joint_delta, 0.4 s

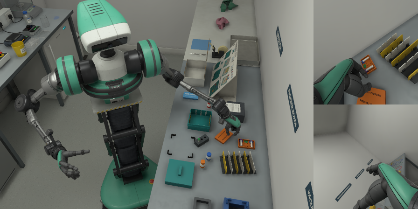R joints -28 55 6 123 38 19 95, 433 -222 392, 41 90 14, 86 -44 26, 96, tips 15 -12 123, 21 106 124, 4 106 125, -13 107 122, -28 104 102. L joints -22 28 34 99 16 -63 43, 301 596 75, 5 -7 -100, -47 -88 4, 5, tips 15 -32 124, 15 -62 125, 7 -43 73, -10 -40 65, -22 -40 58. Torso joints 443. Base. Camera 1136 -78 1329, -69 19 -70, 30 95 -4

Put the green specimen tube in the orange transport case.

L416496383672311428478501t500500500i500500500m500500502r500500501l501501502 B500500500
